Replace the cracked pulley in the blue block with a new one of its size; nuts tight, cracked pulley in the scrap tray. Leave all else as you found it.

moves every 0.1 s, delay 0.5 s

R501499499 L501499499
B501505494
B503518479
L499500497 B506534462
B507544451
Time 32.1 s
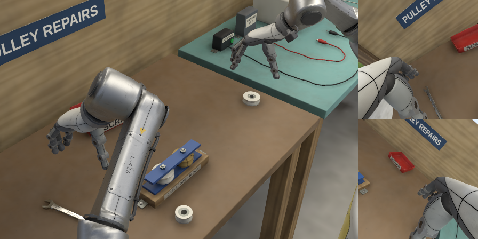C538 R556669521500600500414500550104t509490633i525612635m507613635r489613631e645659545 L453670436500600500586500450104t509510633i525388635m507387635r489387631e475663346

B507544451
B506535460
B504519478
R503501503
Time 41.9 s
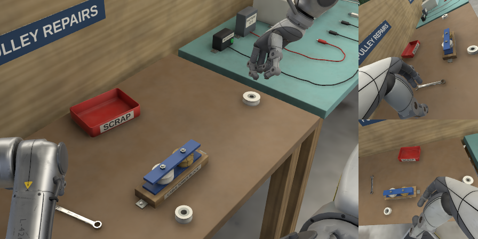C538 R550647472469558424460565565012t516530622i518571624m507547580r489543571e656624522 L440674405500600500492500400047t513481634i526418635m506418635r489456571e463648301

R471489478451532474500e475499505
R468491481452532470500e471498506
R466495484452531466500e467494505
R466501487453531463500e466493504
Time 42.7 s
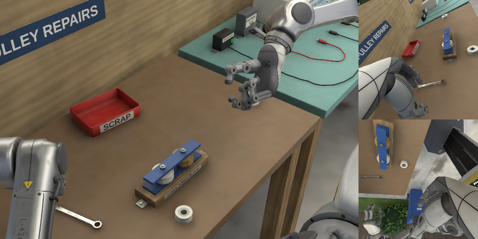C538 R526639450412499452530577444012t516530622i518571624m507547580r489543571e639621526 L440674405500600500492500400047t513481634i526418635m506418635r489456571e463648301

R479529499464533460500
R482532502467534462500
R486533506471536464500
R489534510474537467500e474480490
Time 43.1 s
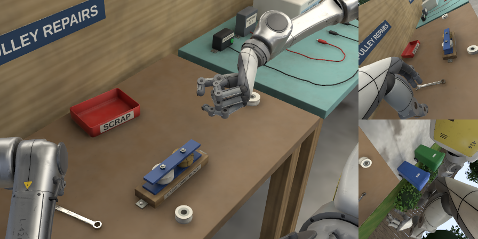C538 R513646448408536486518509402012t516530622i518571624m507547580r489543571e625616526 L440674405500600500492500400047t513481634i526418635m506418635r489456571e463648301

R492533513477537470500e477480490
R495531516480537474500e479480489
R498529519484536478500e481480488
R500526522487534482500e483480488
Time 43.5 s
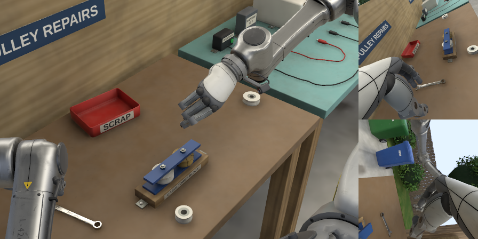C538 R505662450438578497462466414012t516530622i518571624m507547580r489543571e613609523 L440674405500600500492500400047t513481634i526418635m506418635r489456571e463648301

R501523524490533484500e484482488
R503520524492531487500e485484489
R504517523494527490500e487485489
R504513521496524493500e488487490
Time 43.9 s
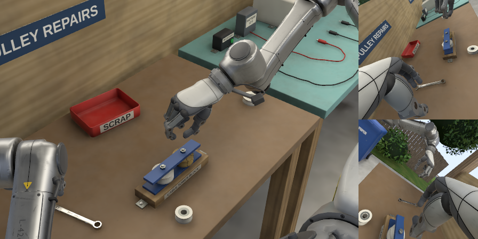C538 R504676456471595494413471459012t516530622i518571624m507547580r489543571e605601519 L440674405500600500492500400047t513481634i526418635m506418635r489456571e463648301

R505510519498520494500e490489491
R505507515499516496500e491491492
R504504512500512497500e494493494
R503502508500507499500e495496496
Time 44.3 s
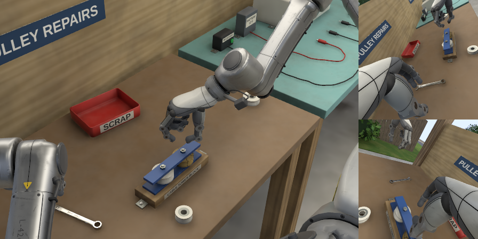C538 R505686466487598489401487504012t516530622i518571624m507547580r489543571e599594515 L440674405500600500492500400047t513481634i526418635m506418635r489456571e463648301

R502501504500503499500e496498498
Re497500499
hold
hold
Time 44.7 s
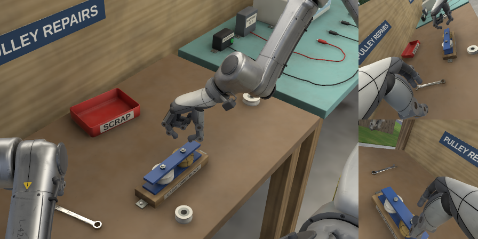C538 R507690472490599489405494529012t516530622i518571624m507547580r489543571e597591512 L440674405500600500492500400047t513481634i526418635m506418635r489456571e463648301

R502500500
R502506500
R501513500
R501517499
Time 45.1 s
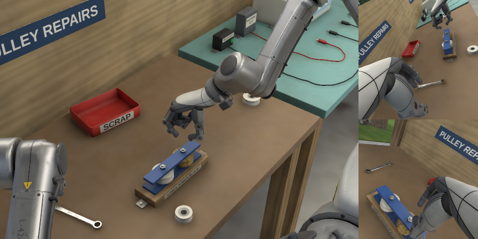C538 R507690474491599489405495532012t516530622i518571624m507547580r489543571e596590512 L440674405500600500492500400047t513481634i526418635m506418635r489456571e463648301

R502518499
R502514500500500501500e494514504
R502510500e495510503
R501507500
R501506500
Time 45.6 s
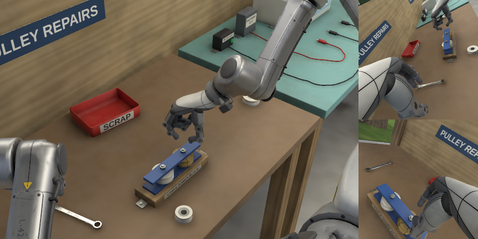C538 R507694473491599489405495532012t516530622i518571624m507547580r489543571e595594513 L440674405500600500492500400047t513481634i526418635m506418635r489456571e463648301

hold
hold
hold
Rt500503500i500497500
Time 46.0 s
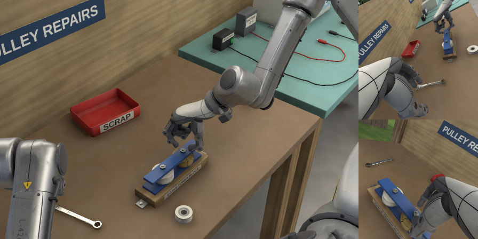C538 R507700473491599489405495532012t516530622i518571624m507547580r489543571e593599515 L440674405500600500492500400047t513481634i526418635m506418635r489456571e463648301

Rt501505500i501495500
Ri501495500
Rt501505500i501495500
Rt501504500i500495500
Rt501504500i500495500
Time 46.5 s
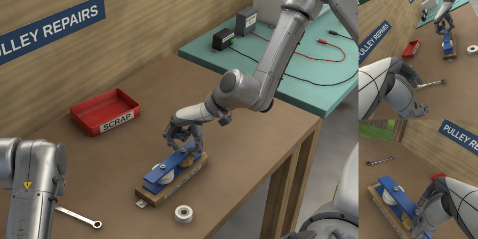C538 R507701473491599489405495532012t516531622i518571624m507547580r489543571e593600515 L440674405500600500492500400047t513481634i526418635m506418635r489456571e463648301

Rt500501500i500499499
Rt500504499i501496498m500500498r500500499
Rt500504499i501495498m500500497r500500497
Rt501505498i501494498m500500496r500500497
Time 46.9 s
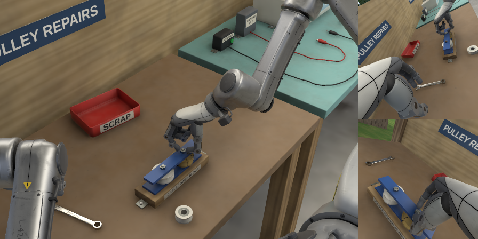C538 R507701473491599489405495532003t517537622i519565624m507547580r489543571e593600515 L440674405500600500492500400047t513481634i526418635m506418635r489456571e463648301

R501500500500489500500t501506498m500500497r500500497
R501500500500468500500t501507498i501493497m500500497r500500497
R501500501500452500500t501508498m500500497r500500497
R500500502500447500500t501508498m500500497r500500497
R500500501500446500500t501508497m500500497r500501497
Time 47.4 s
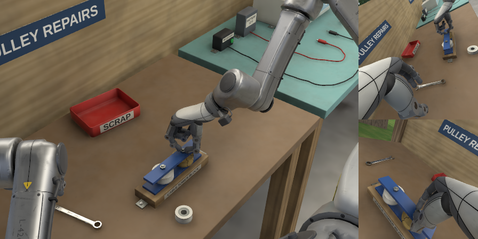C538 R507701473491599489405494532000t518539622i519562624m507547578r489544569e593600515 L440674405500600500492500400047t513481634i526418635m506418635r489456571e463648301

R499500501500446500500e473510493
R499500501500446500500t501508497m500500497r500501497
R499500501500446500500e460523490
R499500500500446500500
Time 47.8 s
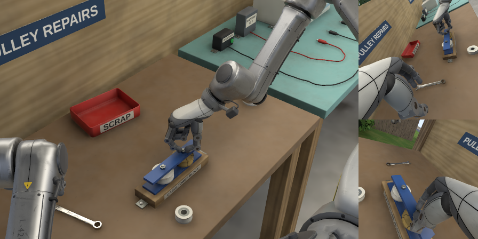C538 R507701473497599486402495483000t518539622i519562624m507547574r489544565e596600517 L440674405500600500492500400047t513481634i526418635m506418635r489456571e463648301

R500500500500447499500t501508497m500501498r500502499
R500500499500446499500e452526476
R500501498501446499500
R500501498501446500500
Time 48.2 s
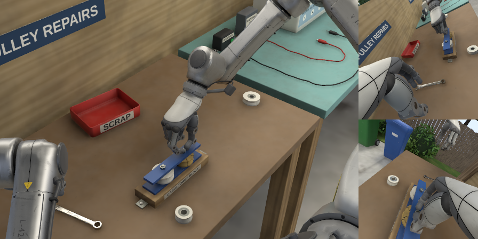C538 R507701473508599488443495418000t518538623i519561624m507547570r489545562e584605513 L440674405500600500492500400047t513481634i526418635m506418635r489456571e463648301

R500500498501446500500
R500500498501446499500
R501501498501446499500
R501501498501446500500
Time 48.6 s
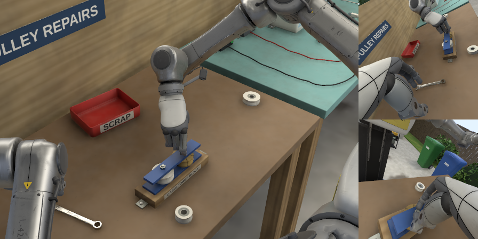C538 R507701474514599496517494402000t518539622i519562624m507548568r489547560e565614504 L440674405500600500492500400047t513481634i526418635m506418635r489456571e463648301

R502500498501446500500e482485469
R502500498501446500500
R502500498501446499500
R502500499500446500500
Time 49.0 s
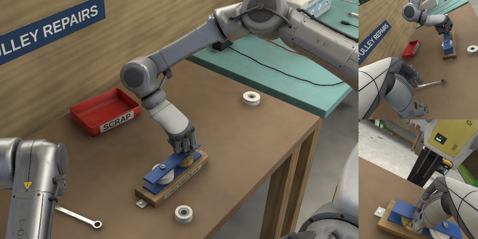C538 R507701474512599507581494442000t518539622i519562624m507548568r489547560e551615491 L440674405500600500492500400047t513481634i526418635m506418635r489456571e463648301

R502500499500446500500e503472486
R502500499500446500500
R502500499500446500500
R502500500500446500500
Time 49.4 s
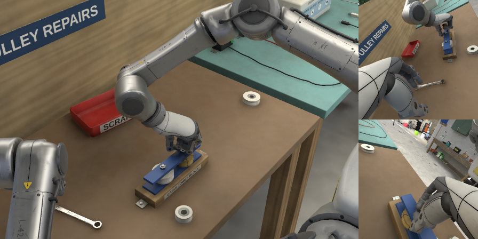C538 R507701474503599514599495516000t518539622i519562624m507548568r489547560e547606481 L440674405500600500492500400047t513481634i526418635m506418635r489456571e463648301

R502500500500446500500
R502500500500446500500e521479510
R502500500500446500500
R502500500500446500500
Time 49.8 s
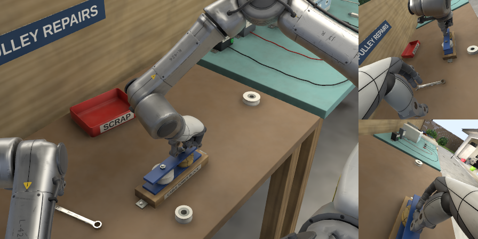C538 R507700473492599512558495581000t518539622i519562624m507548568r489547560e551594478 L440674405500600500492500400047t513481634i526418635m506418635r489456571e463648301

R501500501500446500500e532490526
R502500500500457500500t500504499i500496499
R502500500500475500500t500501500i500501500
R502500499500501500500t500499500
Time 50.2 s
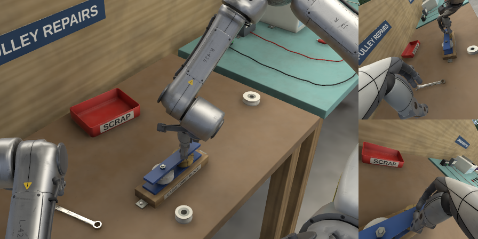C538 R507700473485599503484495598000t518539622i519562624m507548568r489547560e560584482 L440674405500600500492500400047t513481634i526418635m506418635r489456571e463648301

R501499499500529500500i500501500
R501498498500548500500t500498500i500502500e467508473
R501498498500554500500t500497500i500503500m500499503r500499503
R501498498500554500500t499494500i499506500m500499506r500498506
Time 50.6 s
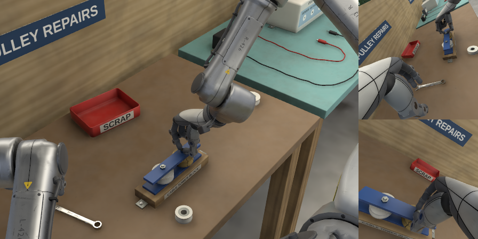C538 R507700473487599493425494566000t518539622i519562624m507548568r489547560e571581491 L440674405500600500492500400047t513481634i526418635m506418635r489456571e463648301

R501498499500554499500t499494500i499507500m500498508r500497507e472520481
R501498499500554499500t499495500m500500507r500498506
R500499499500554500500m500501505r500499504
R500500499500554500500m500501503r500500503
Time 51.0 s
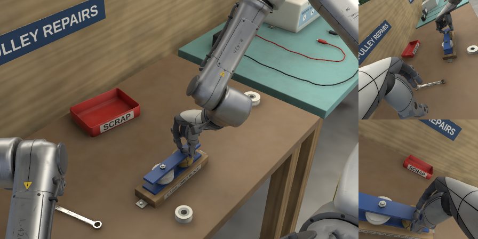C538 R507700473485599499461495592002t517537622i519564623m507548568r489547561e561584483 L440674405500600500492500400047t513481634i526418635m506418635r489456571e463648301

R500500500500554500500m500500502
R500500500499554500500e488531505
R500500500499554500500
R500499500500554500500
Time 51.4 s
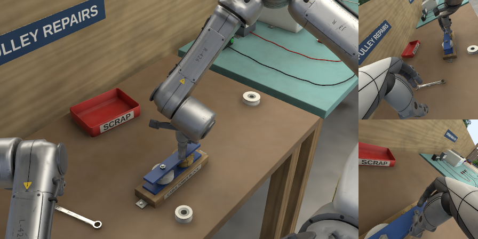C538 R507699473489599510537494593012t516531622i518571623m507546577r489543569e552592477 L440674405500600500492500400047t513481634i526418635m506418635r489456571e463648301

R500500501500554500500
R500500502500554501500
R501500502499554501500e514519527
R501499502499554501500
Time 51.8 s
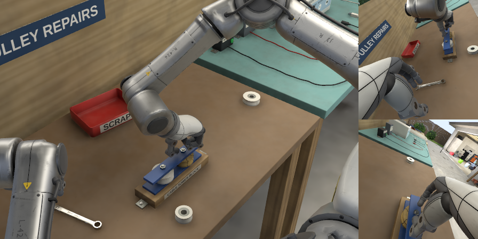C538 R507699473500599515592494539013t516530622i518571624m507547580r489544571e547604480 L440674405500600500492500400047t513481634i526418635m506418635r489456571e463648301

R501499502500554501500
R501499502500554501500
R502499502499554501500e538498535
R502499502499555501500
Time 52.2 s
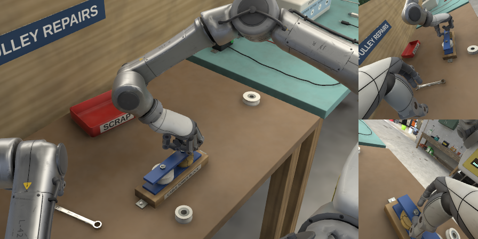C538 R507700473511599511593494463013t516530622i518571624m507547580r489544571e550613489 L440674405500600500492500400047t513481634i526418635m506418635r489456571e463648301

R502499502499555501500
R503499502499554501500e548487527
R503499501499554502500
R502500501499555502500
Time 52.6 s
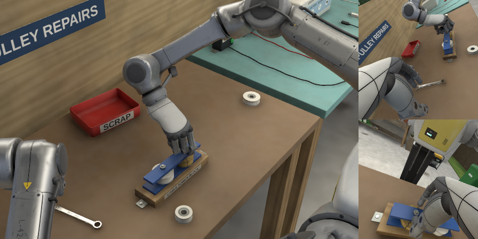C538 R507700473515599502541495409013t516530622i518571624m507547580r489544571e564614503 L440674405500600500492500400047t513481634i526418635m506418635r489456571e463648300

R502500501499555501500
R503500501500555501500
R503501500500554501500
R503500500500542501500
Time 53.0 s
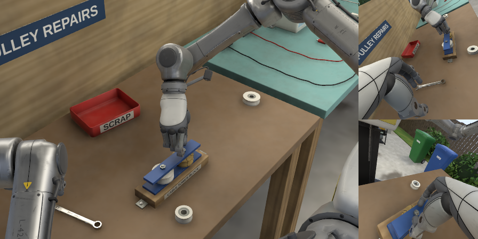C538 R507700473512599491464496407013t516530622i518571624m507547580r489544571e583608514 L440674405500600500492500400047t513481634i526418635m506418635r489456571e463648300

R502499501501522501500
R501499501
hold
hold
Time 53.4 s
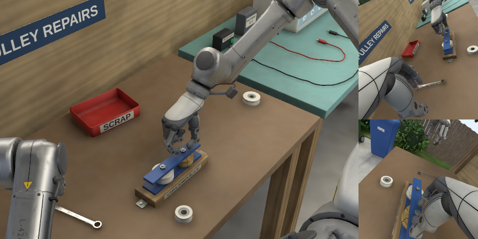C538 R507701473502599485409495460013t516530622i518571624m507547580r489544571e595600516 L440674405500600500492500400047t513481634i526418635m506418635r489456571e463648300

hold
Rt501502500i500499500
Rt501505500i500495500
Rt501505500
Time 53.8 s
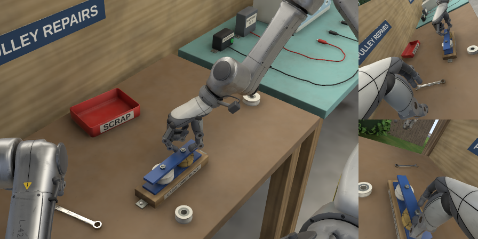C538 R507701473497599486401495487013t516530622i518571624m507547580r489544571e595598515 L440674405500600500492500400047t513481634i526418635m506418635r489456571e463648301

Rt501505500i501495500
Rt501505500i501495500
Rt501505500i501495500
Rt501504500i500495500
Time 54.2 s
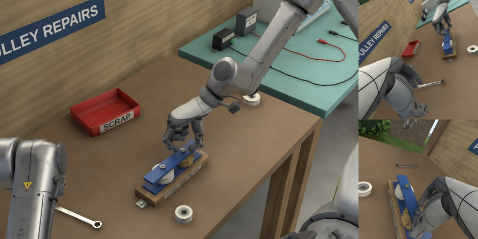C538 R507701473497599486401495487010t517532622i518570624m507547580r489544571e595598515 L440674405500600500492500400047t513481634i526418635m506418635r489456571e463648301

Rt500503499i500498499
R501500500500496500500t500505498i500496498m500500497r500500497
R500500500500477500500
R499500500499456500500t501506498i501495498m500500496r500500497
